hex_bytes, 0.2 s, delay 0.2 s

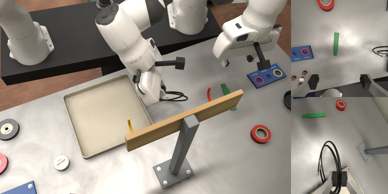R 61 701 441, 53 81 -27, -11 -25 -96, 7. L 306 684 543, -8 99 -15, -95 -12 -30, 80. Camera 1673, 1 86 51, 100 -2 0

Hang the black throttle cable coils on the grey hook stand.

7E09296AC7418B26F2FFF800801800800800800000
